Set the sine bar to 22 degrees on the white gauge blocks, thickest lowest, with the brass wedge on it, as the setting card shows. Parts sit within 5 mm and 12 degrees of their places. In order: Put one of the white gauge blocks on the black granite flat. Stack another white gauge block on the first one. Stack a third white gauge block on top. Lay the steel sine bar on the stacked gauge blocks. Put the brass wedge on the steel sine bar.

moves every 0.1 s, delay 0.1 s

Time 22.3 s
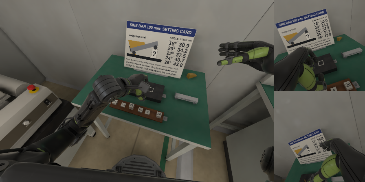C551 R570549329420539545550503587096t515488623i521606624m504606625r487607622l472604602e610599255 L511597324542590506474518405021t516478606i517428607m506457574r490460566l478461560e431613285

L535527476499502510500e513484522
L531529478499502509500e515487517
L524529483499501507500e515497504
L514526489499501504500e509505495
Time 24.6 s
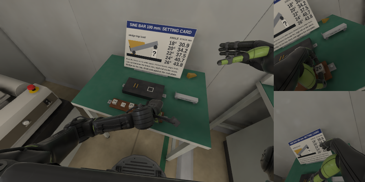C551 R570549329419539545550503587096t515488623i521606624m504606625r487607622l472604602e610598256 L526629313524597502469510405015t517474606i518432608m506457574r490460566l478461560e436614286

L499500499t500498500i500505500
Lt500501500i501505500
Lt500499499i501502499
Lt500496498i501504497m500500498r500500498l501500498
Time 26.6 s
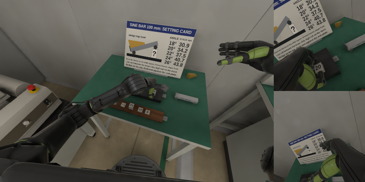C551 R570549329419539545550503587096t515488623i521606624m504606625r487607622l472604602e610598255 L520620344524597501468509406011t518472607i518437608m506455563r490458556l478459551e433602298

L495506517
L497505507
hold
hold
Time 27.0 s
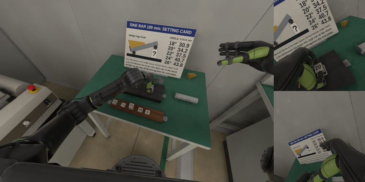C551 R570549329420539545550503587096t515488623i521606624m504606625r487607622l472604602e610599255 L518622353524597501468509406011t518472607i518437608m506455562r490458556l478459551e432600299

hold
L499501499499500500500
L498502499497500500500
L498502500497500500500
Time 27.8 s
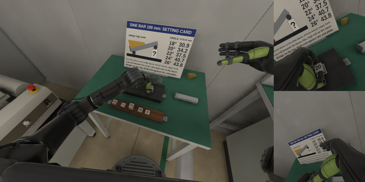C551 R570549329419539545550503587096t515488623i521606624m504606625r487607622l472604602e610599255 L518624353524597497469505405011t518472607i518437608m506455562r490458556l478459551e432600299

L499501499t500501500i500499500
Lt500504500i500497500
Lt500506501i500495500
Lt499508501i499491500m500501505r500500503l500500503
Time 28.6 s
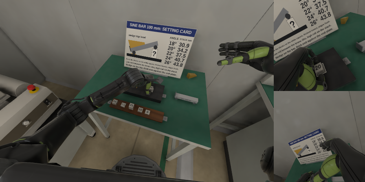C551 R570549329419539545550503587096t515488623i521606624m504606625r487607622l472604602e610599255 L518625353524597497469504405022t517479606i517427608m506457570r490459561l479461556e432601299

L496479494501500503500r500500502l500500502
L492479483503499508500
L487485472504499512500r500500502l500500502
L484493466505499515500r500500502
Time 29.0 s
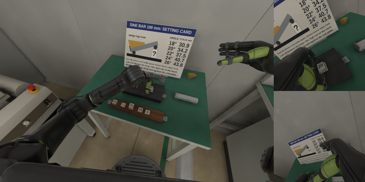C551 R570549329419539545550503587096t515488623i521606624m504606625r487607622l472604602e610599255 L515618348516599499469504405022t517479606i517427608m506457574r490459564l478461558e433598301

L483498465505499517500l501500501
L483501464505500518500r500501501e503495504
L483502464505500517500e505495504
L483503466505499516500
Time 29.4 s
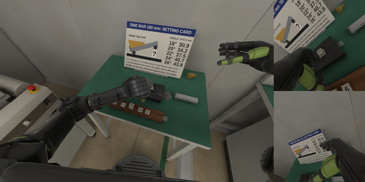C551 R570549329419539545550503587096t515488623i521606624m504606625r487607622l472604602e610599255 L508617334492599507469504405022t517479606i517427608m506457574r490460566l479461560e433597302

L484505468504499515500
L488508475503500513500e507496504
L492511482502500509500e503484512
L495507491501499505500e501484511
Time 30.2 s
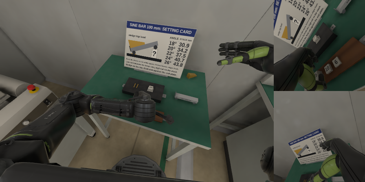C551 R570549329419539545550503587096t515488623i521606624m504606625r487607622l472604602e610598255 L501621321470594513470504405022t517479606i517427608m506457574r490460566l479461560e435592306

L500513499
L499516500
L499515500t500495500i500505500
L499512499
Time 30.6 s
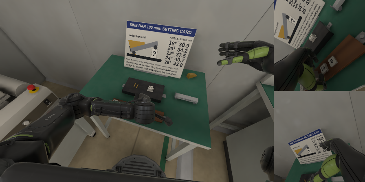C551 R570549329419539545550503587096t515488623i521606624m504606625r487607622l472604602e610598255 L501627321469594513469503405021t517479606i517428608m506457574r490460566l479461560e434594304

L499508499i500505500
L499504500i501505500
Li501505500
L499500499t501498500i501505500
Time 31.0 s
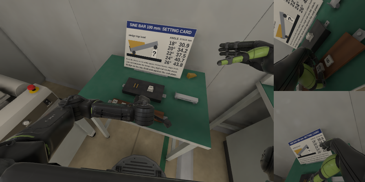C551 R570549329419539545550503587096t515488623i521606624m504606625r487607622l472604602e610598255 L501630321469594513469503405013t517474607i518435608m506457574r490460566l479461560e433596303

Lt500497500i500505500
Lt500500499i500501499
Lt500498499i500503498m500500499r500500499l500500499
Lt501495498i501506497m500500497r500500497l500500497
Lt500494498i501507497
Lt501493498i502508497m500500497r500500497l501500497
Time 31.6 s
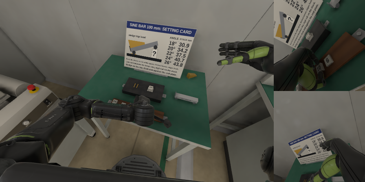C551 R570549329419539545550503587096t515488623i521606624m504606625r487607622l472604602e610598255 L501631321470594513469503405010t517472606i518437608m506457573r490460565l479461558e433596303

Lm500500497r500500497
L499498500m500500497r500500497l500500498
L499493500t500494497m500500497r500500497l500500498
L500486502
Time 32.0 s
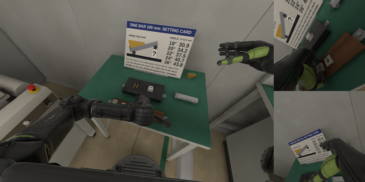C551 R570549329419539545550503587096t515488623i521606624m504606625r487607622l472604602e610598255 L501630321470594513469503405010t518472607i519437608m506457569r491460561l479460555e433596303

L505481510m500500497r500499497l500499498
L510479519
L515481530m500500497l500499498e513483512
L518485536m500499498r499499499e514482512
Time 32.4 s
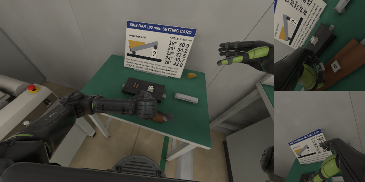C551 R570549329419539545550503587096t515488623i521606624m504606625r487607622l472604602e610598255 L503623326470594513469503405010t518471607i519437608m506457565r491460558l479460553e436592306

L519486539
L518487539
L517490536m500499499r500498499l500499499
L515493531500501499500
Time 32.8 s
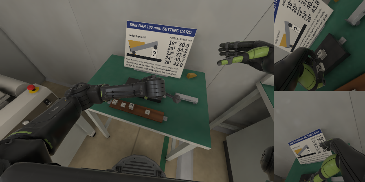C551 R570549329419539545550504587096t515488623i521606624m504606625r487607622l472604602e610598255 L511618343469594512469502405010t518471607i519437608m506456563r490459557l479459552e443585310

L511499523
L506504515
L503504506
hold
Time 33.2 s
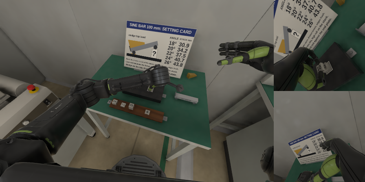C551 R570549329419539545550503587096t515488623i521606624m504606625r487607622l472604602e610598255 L516617353470595512468502405011t518471607i519437608m506455562r490457556l478458551e448582311

L499500499
hold
hold
hold
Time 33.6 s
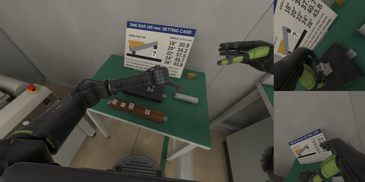C551 R570549329420539545550503587096t515488623i521606624m504606625r487607622l472604602e610598255 L517618354470595512468502405011t518471607i519437608m506455562r490457556l478458551e448583311

L498499499500499500500
L498500500501498500500
L498502500501498500500
L498503500
L498502500500499500500
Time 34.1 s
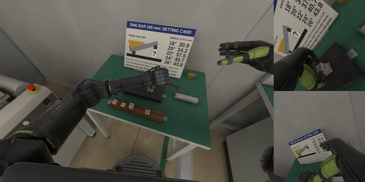C551 R570549329419539545550503587096t515488623i521606624m504606625r487607622l472604602e610598255 L516619354470594513470503405011t518471607i519437608m506455562r490457556l478458551e448583311

L499501500t500495498i500506497
L499501499t500498499i500502499
Lt500501500i500499500
Lt500504501i501497500
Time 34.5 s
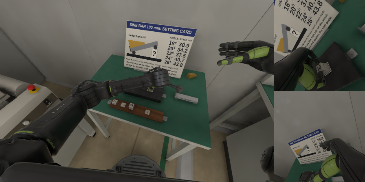C551 R570549329419539545550503587096t515488623i521606624m504606625r487607622l472604602e610598255 L516620354469594512471503404011t518471607i518437608m506455562r490457556l478458551e449584311

Lt499506501i500495500
Lt499509501i499490499m500501505r500500503l500502504
Lt499504499i498493499m500502507r500501504l500501503
Li499497499m500501508r500502507l501502506
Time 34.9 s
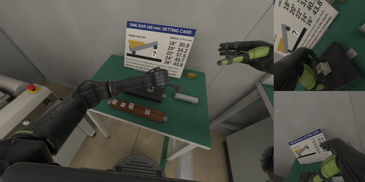C551 R570549329419539545550503587096t515488623i521606624m504606625r487607622l472604602e610598255 L516620354469594512471503404020t517478608i518430608m506455564r490457557l478459552e449584311

L499497499m500500506l500500503
L497488498500500499500m500500504r500500503l500500503
L493480496499500498500i499501500m500500503r500500502l500500502e493491504
L480481488498500494500r500500502e475497502
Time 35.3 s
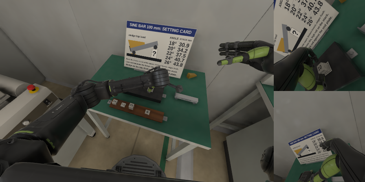C551 R570549329419539545550503587096t515488623i521606624m504606625r487607622l472604602e610598255 L516618354470595512471503404022t516479607i517427607m506456573r490459563l478460557e448583311

L467488479496501489500e456508495
L457497474494501486500r500501501l501500501e444515487
L455502473494501486500r500501501
L455505473494501486500
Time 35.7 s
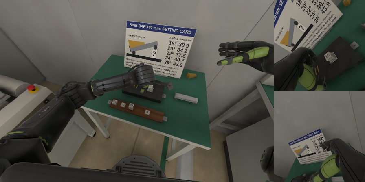C551 R569549329419539545550503587096t515488623i521606624m504606625r487607622l472604602e610599255 L504614346484598507471502404022t516479607i517428607m506457574r490459565l478460559e431585309

L456506473493501486500l500501501
L458507474494501486500
L462509476495500488500
L471511481496500491500
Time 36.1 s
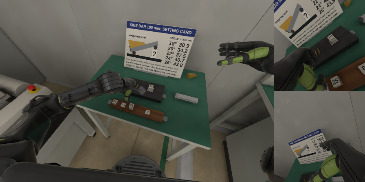C551 R570549329419539545550503587096t515488623i521606624m504606625r487607622l472604602e610599255 L487616335505600499470501405022t516479607i517428607m506457574r490460566l479461560e405591295

L481512488497501494500
L491508494498501497500
L497502498499500499500
hold
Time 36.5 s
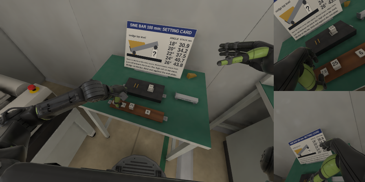C551 R570549329420539545550503587096t515488623i521606624m504606625r487607622l472604602e611599255 L479621329515599495469499405022t516479607i517428607m506457574r490460566l479461560e393591284

hold
L500507498
L500515498
L500518498e499504496
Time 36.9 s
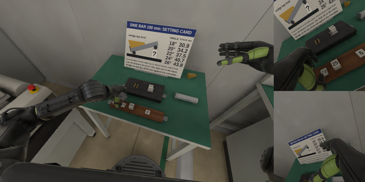C551 R570549329419539545550503587096t515488623i521606624m504606625r487607622l472604602e610599255 L479622329515599494469499405022t516479607i517428607m506457574r490460566l479461560e393591284

L499517499t501495499i501505500
L499513499
L499509499i501505500
L500505499t500498500i500505500
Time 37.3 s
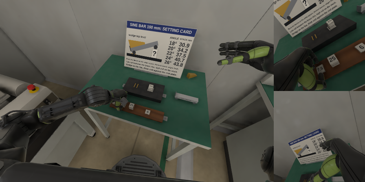C551 R570549329420539545550503587096t515488623i521606624m504606625r487607622l472604602e611598255 L478629328515599494469499405016t517475606i517432608m506457574r490460566l479461560e392593282

Li500505500
Lt500498500i500505500
Lt501497500i501505500
Lt500496500i500501500
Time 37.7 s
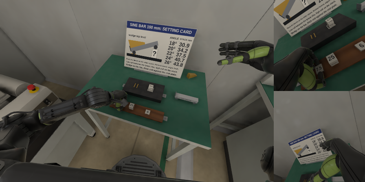C551 R570549329420539545550503587096t515488623i521606624m504606625r487607622l472604602e611598255 L479631328515599494469499405011t517473606i518437608m506457574r490460566l479461560e392593281

L499500499t500498500i500502499l500500499
Lt500496498i501505497m500500497r500500498l500499498
Lr500500497l501500497
Lt500494498i501508497m500500497r500500497l501499497
Lt500494497i501509496m500500497r500500497
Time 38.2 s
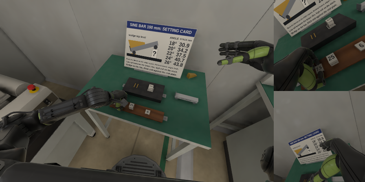C551 R570549329420539545550503587096t515488623i521606624m504606625r487607622l472604602e611598255 L478631328515599494469499405010t517471607i518437608m506456571r490460564l479461557e392593281

L500499500t500493497m500500497r500500497l500500498
L501491501m500500497r500500497l500500498
L504482502
L515476509500500500500m500500497r500500497l500499498
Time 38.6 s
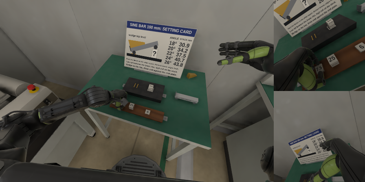C551 R570549329420539545550503587096t515488623i521606624m504606625r487607622l472604602e611598255 L479628329515599494469499405010t517471607i518437608m506456568r490460560l479460555e393593282

L527475516
L537478523m500500497r500499498l500499498
L543484526
L546487528
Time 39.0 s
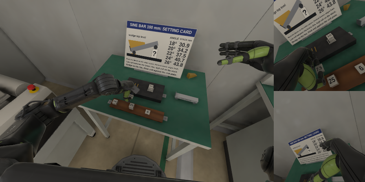C551 R570549329420539545550503587096t515488623i521606624m504606625r487607622l472604602e611598255 L492619337515599494469499405010t517471607i518437608m506456565r490460558l478459552e404593293

L545488528m500499499r499499499l500499499
L543489526
L539493524e540489518
L529499518m500499499r500498499
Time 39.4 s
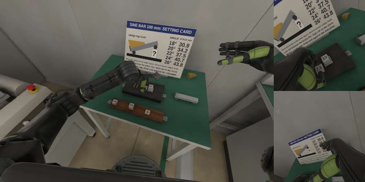C551 R570549329420539545550503587096t515488623i521606624m504606625r487607622l472604602e610598255 L511615349514599494469498405010t517471607i518437608m506455563r490459557l478458551e425591304

L517504512
L507504505
L501501501
hold
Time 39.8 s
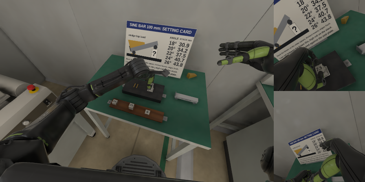C551 R570549329420539545550503587096t515488623i521606624m504606625r487607622l472604602e610598255 L518616354514599494469499405011t517471607i518437608m506455563r490457556l478458551e434589307

hold
L499499499499500498500
L498499499499500497500
L498500499499500496500
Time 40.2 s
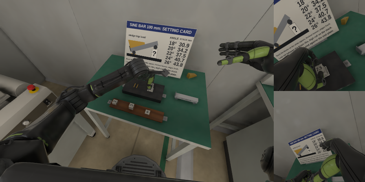C551 R570549329419539545550503587096t515488623i521606624m504606625r487607622l472604602e610598255 L518617354516598494469499405011t517471607i518437608m506455562r490457556l478458551e434590307

L498500499499500496500
L498500500499500497500
L498501500499500497500
L499502499
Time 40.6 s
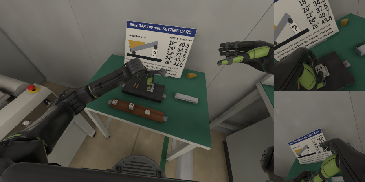C551 R570549329419539545550503587096t515488623i521606624m504606625r487607622l472604602e610598255 L518617354521598492469499405011t517471607i518437608m506455562r490457556l478458551e432591306

L499502498499501499500t500495497i501507497
L499501499t500498499i500502499
L498500500500500499500t500501500i500499500
Lt500504501i500497500
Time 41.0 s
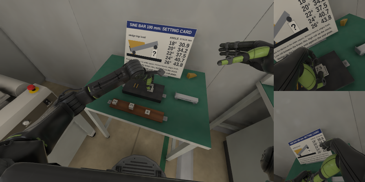C551 R570549329419539545550503587096t515488623i521606624m504606625r487607622l472604602e610598255 L518618354522597491468498405011t517471607i518437608m506455562r490457556l478458551e431592305

L499500499t499506500i499494500
Lt499507499i499491499m500501505r500502503l501502502
Lt499504499m500502507r500502506l500501502
Lm500502507r500500505l500502505
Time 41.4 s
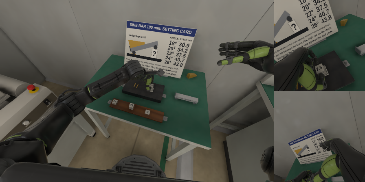C551 R570549329419539545550503587096t515488623i521606624m504606625r487607622l472604602e610598255 L518618354523597491469499405021t517478607i517429608m506456565r490458558l478459552e431592305

Li500499500m500500506r500500503l500500504
Rr500499500 Lm500500505r500500502l500501502
Ri501500500m501500500r500480501l501492504 Lr500500502l500500502
Ri502500500m502500500r501448487l503463506 Lr500500502
